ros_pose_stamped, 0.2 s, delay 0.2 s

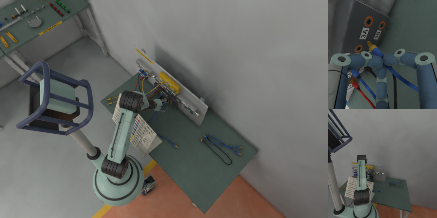R 535 189 866, 64 -6 -77, -76 7 -64, 2, tips 0 -8 131, 10 4 133, -8 3 134. Base. Camera 66 -338 2278, 28 32 -90, 72 -69 -2
pose: {position: {x: 0.5348, y: 0.1886, z: 0.8659}, orientation: {x: -0.632, y: 0.696, z: -0.252, w: 0.230}}
gripper: {position: 0.0019}
thumb: {thumb_x: 0.0000, thumb_y: -0.0077, thumb_z: 0.1310}
index: {index_x: 0.0105, index_y: 0.0038, index_z: 0.1333}
middle: {middle_x: -0.0076, middle_y: 0.0025, middle_z: 0.1339}
base: {forward: 0.0000, left: 0.0000, turn_left: 0.000}

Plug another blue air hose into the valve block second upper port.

pose: {position: {x: 0.5395, y: 0.2084, z: 0.8595}, orientation: {x: -0.665, y: 0.662, z: -0.247, w: 0.243}}
gripper: {position: 0.0000}
thumb: {thumb_x: 0.0000, thumb_y: -0.0032, thumb_z: 0.1285}
index: {index_x: 0.0005, index_y: 0.0008, index_z: 0.1262}
middle: {middle_x: 0.0034, middle_y: -0.0015, middle_z: 0.1259}
